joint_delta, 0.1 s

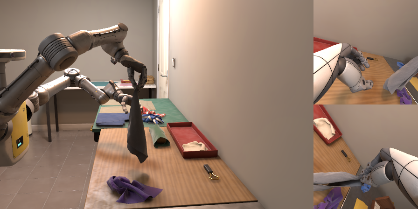R joints 131 41 -95 70 -93 94 -141, 653 -83 378, 0 -49 -87, 100 -1 0, 0, tips 18 47 135, 26 53 135, 9 53 136, -11 52 132. L joints 87 84 -90 124 55 -8 116, 635 144 223, -1 -88 -47, -100 1 0, 35, tips 14 -25 134, 25 -76 135, 7 -76 135, -11 -76 132. Torso joints 556. Base. Camera 577 -1319 571, 13 97 -21, 99 -13 1

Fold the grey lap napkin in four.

R500500500500500500499500t504532484i494482491m497488494r500500500 L499500500500499500500501t500500500i500499501m500500500r500500500 B500500500
